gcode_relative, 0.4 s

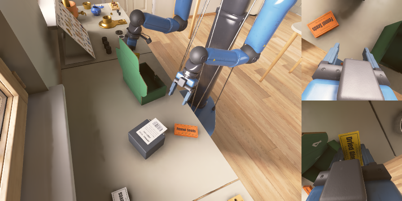R 405 -305 119, 13 -17 -98, -76 -65 1, 55. L 439 92 93, 38 0 -93, 0 -100 0, 75. Base. Camera 945 355 710, -49 -42 -76, -70 72 5

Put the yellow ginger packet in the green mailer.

T1 G91 G1 X23.7 Y88.8 Z-3.3 A-0.1 B0.1 C14.9 S52.7
